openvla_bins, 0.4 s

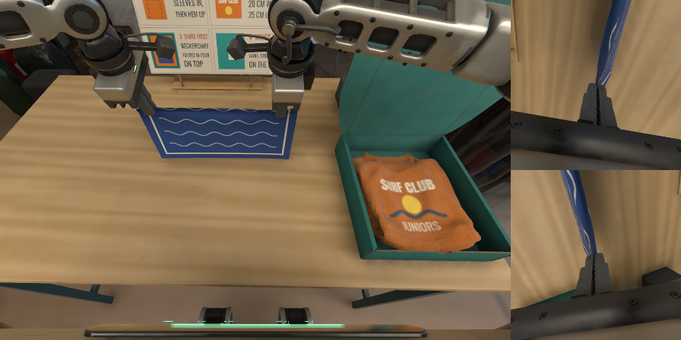R 53 -126 472, 1 36 93, 2 -93 36, 2. L -223 -131 473, 0 35 94, -2 94 -35, 2. Base. Head 0 55. Camera 1290, 0 -57 -82

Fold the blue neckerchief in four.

127 139 128 128 128 128 0 128 139 129 128 128 128 1 128 128 128 128 128
